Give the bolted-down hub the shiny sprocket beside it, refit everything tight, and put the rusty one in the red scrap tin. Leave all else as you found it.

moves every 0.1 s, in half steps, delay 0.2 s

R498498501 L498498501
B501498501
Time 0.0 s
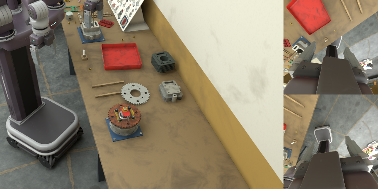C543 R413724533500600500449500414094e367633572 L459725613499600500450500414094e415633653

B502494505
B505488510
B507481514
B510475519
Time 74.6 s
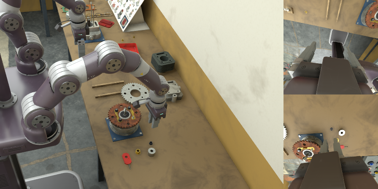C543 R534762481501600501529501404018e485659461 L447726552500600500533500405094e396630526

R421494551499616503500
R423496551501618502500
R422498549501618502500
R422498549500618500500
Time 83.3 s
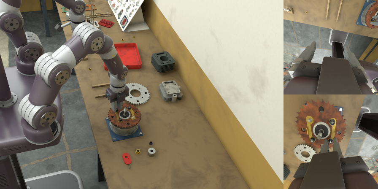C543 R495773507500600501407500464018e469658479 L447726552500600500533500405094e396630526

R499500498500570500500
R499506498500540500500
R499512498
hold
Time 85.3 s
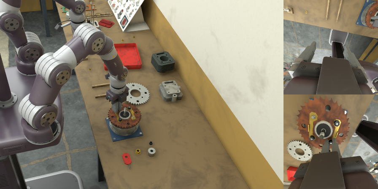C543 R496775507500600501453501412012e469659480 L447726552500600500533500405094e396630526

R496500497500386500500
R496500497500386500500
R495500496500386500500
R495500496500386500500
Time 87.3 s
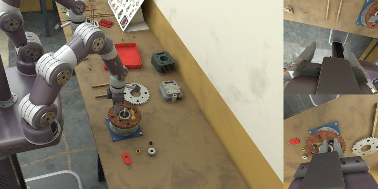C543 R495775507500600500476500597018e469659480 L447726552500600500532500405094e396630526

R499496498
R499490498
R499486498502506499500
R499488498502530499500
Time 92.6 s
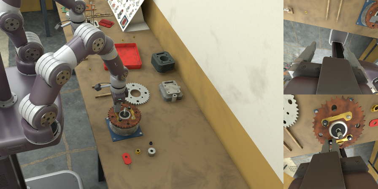C543 R496774508500600501545501411012e469659479 L447726552500600500533500405094e396630526

R495498496500386500500
R495498496500388500500
R497498495500388500500
R497498495500386500500
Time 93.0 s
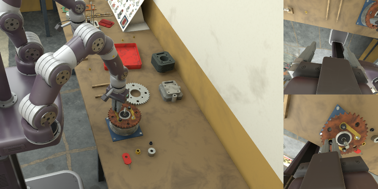C543 R495774508500600501599500486012e469659480 L447726552500600500533500405094e396630526

R497498495500386500500
R497498495500388500500e505496504 Le502500499
R497498495500388500500
R497498495500392500500
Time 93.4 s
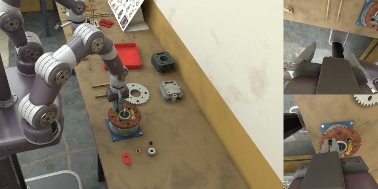C543 R495774508500600501582500557012e469659480 L447726552500600500533500405094e396630526

R499498494500412500500
R499498494500436500510
R500498496500466500506
R500498496500488500500
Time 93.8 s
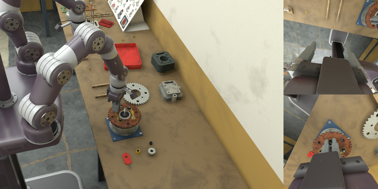C543 R495774507500600500529500596014e469658480 L447726552500600500533500405094e396630526

hold
R497496499
R497490499
R499486498500506500500
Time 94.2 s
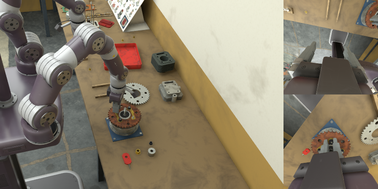C543 R495774507499600500523500597018e469658480 L447726552500600500532500405094e396630526

R499490498500526500500
R499496498500552500500
R499498498499580498500
R499498498499600498500
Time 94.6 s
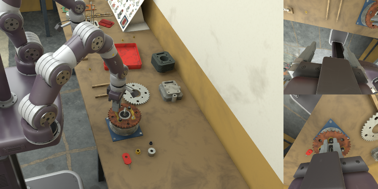C543 R495772507499600500543500590018e469657479 L447726552500600500533500405094e396630526

R497498499500606500500
R497498499500608500500
R499500498500610500500
R499500498500610500500
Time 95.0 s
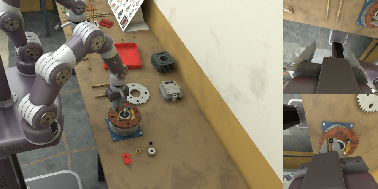C543 R495772507500600500594500534018e469657479 L447726552500600500533500405094e396630526

R499498498500608500500
R499498498500608500500
R499498498500610500500
R499498498500608500500
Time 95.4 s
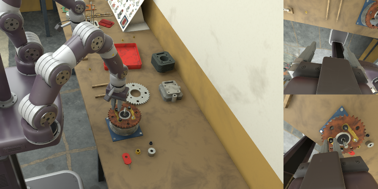C543 R495772507500600500588500453018e469657479 L447726552500600500533500405094e396630526

R499498498500608500500
R499498498500610500500
R497498499500610500500
R497500499500608500500
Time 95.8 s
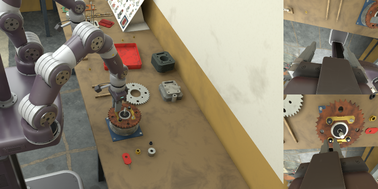C543 R495772507500600501525501403018e469657479 L447726552500600500533500405094e396630526

R499500498500608500500
R499498498500608500500
R499498498500610500500
R499498498500606500500
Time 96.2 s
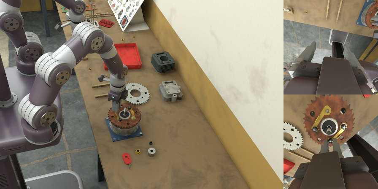C543 R495772507500600501445500416018e469657479 L447726552500600500533500405094e396630526

R499500498500586500500
R499500498500564500500
R499506498500534500500
R497510499500510500500
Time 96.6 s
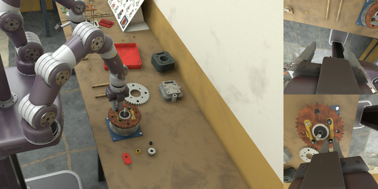C543 R495772507500600501405500468018e469657479 L447726552500600500533500405094e396630526

R497508499
R499502498
hold
hold
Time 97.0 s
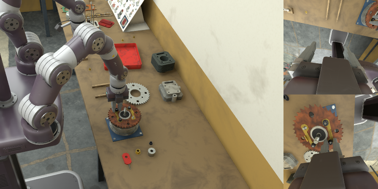C543 R495774507500600500404500472018e469659480 L447726552500600500533500405094e396630526

R499498498500500500482
hold
hold
hold
R496498497500496500500
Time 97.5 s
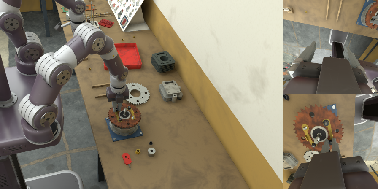C543 R495774507500600501404500472012e469658480 L447726552500600500533500405094e396630526

R496498497500476500500
R496498497500452500500
R496498497500424500500
R496498497500404500500
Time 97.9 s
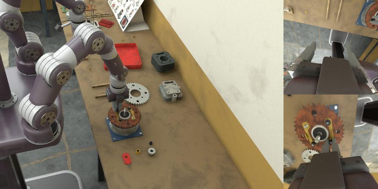C543 R495774507500600501414500448012e469658480 L447726552500600500533500405094e396630526

R496498497501396502500
R496498497501394502500
R496496497500392500500
R495496496500392500500
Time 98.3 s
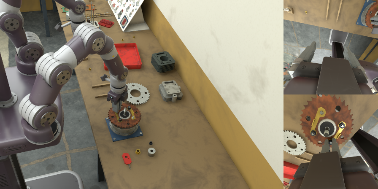C543 R496774507500600501466501406012e469658480 L447726552500600500533500405094e396630526

R495496496501392502500
R495496496501392502500
R495496496500392500500
R495496496500392500500
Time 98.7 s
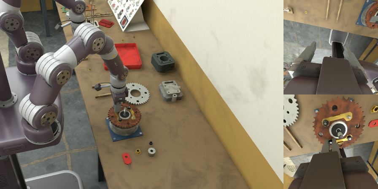C543 R496774508500600501554501416012e469658479 L447726552500600500533500405094e396630526

R495496496500392500500
R495496496500392500500
R497494495500392500500
R497494495500394500500
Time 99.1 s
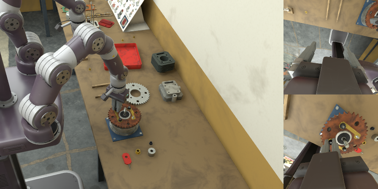C543 R495774508500600501596500472012e469658479 L447726552500600500533500405094e396630526

R497494495500394500500
R497494495500392500500
R497494495500392500500
R497494495500398500500
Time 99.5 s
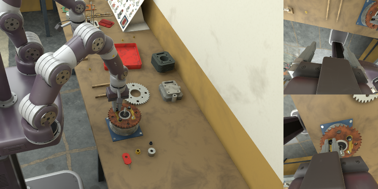C543 R495774508500600500586500550012e469659479 L447726552500600500533500405094e396630526

R497494495500418500500
R498494496500440500500
R498498496500468500500
hold
